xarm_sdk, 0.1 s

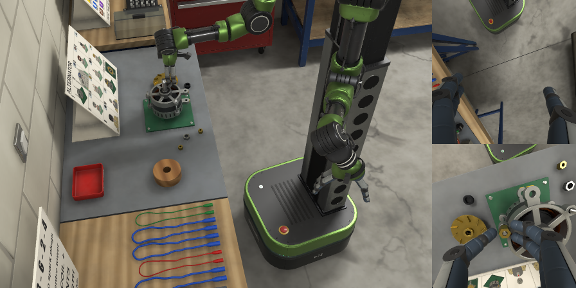R 492 -330 136, 2 5 -100, 35 93 6, 22, tips 0 -20 145, 12 19 146, -12 19 146. L 199 481 256, 0 0 -100, -81 59 0, 126, tips 0 75 145, 12 -74 147, -12 -74 147. Base. Camera 798 1129 1439, -20 -62 -76, -94 34 -3
right.set_servo_cartesian([491.9, -330.4, 135.9, 176.8, 0.3, 159.3])
right.set_gripper_position(147)
right.move_thumb(0.0, -20.1, 145.2)
right.move_index(11.5, 18.9, 146.3)
right.move_middle(-11.5, 18.7, 146.3)
left.set_servo_cartesian([198.9, 480.8, 256.2, -179.9, 0.0, -126.1])
left.set_gripper_position(850)
left.move_thumb(0.0, 75.2, 145.4)
left.move_index(11.5, -74.1, 146.5)
left.move_middle(-11.5, -74.1, 146.5)
base.move(0.0, 0.0, 0.0)

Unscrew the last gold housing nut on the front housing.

right.set_servo_cartesian([490.9, -330.8, 137.2, 177.4, 0.1, 128.3])
right.set_gripper_position(115)
right.move_thumb(0.0, -16.1, 145.2)
right.move_index(11.5, 14.9, 146.3)
right.move_middle(-11.5, 14.7, 146.3)
base.move(0.0, 0.1, 0.0)
